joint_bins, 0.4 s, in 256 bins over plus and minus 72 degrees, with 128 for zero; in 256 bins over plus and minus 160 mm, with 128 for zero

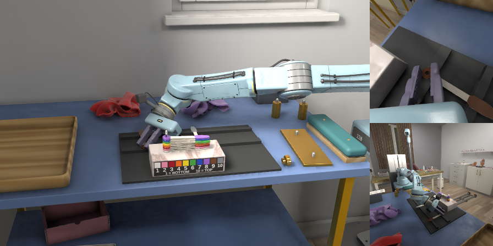R joints -6 85 -58 31 -44 -70 -64, 901 34 32, 63 54 -56, 65 -76 0, 18. Torso joints 438. Camera 960 1059 547, -16 -90 -41, -99 17 1

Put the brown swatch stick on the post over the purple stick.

117 117 130 161 135 118 114 45 128
